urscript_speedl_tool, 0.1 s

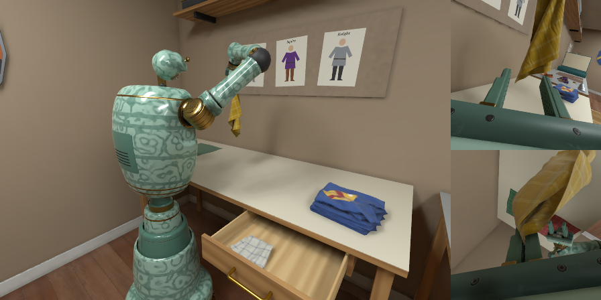R 36 11 1289, -11 83 55, -15 54 -83, 2. L -137 238 1356, 97 -21 -14, -14 -1 -99, 44. Base. Camera 1320, 0 29 96, 100 1 0

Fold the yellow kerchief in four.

speedl(in_tool([0.001, 0.016, 0.009, -0.05, -0.13, -0.29]), a=5) # right
rq_move(252) # right
speedl(in_tool([-0.034, -0.016, 0.019, -0.19, 0.00, 0.01]), a=5) # left
rq_move(152) # left
set_base([0.000, 0.000, 0.00])
